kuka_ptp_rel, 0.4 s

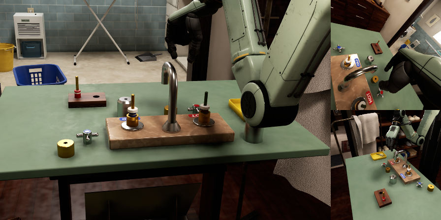R joints 16 17 128 19 -111 -20, 555 -68 1014, 0 0 -100, 96 26 0, 22, tips 19 28 148, 20 85 150, 8 52 90, -13 48 79. Torso joints 645. Base. Camera -271 558 1278, 76 -53 -39, -56 -83 4

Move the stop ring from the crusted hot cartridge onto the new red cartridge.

PTP_REL {A1 6.24, A2 -11.04, A3 6.51, A4 2.81, A5 2.79, A6 -5.71}
GRIP(21.9)
